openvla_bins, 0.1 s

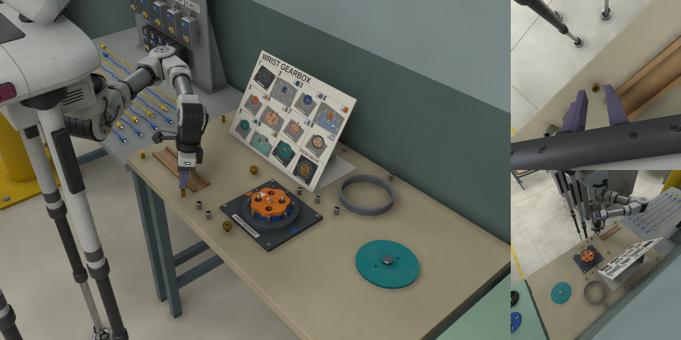R -211 32 1495, -19 79 58, -14 -61 78, 26. Base. Camera 998, -2 -79 -62

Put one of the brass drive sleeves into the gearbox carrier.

128 133 131 128 128 128 60 128 128 128
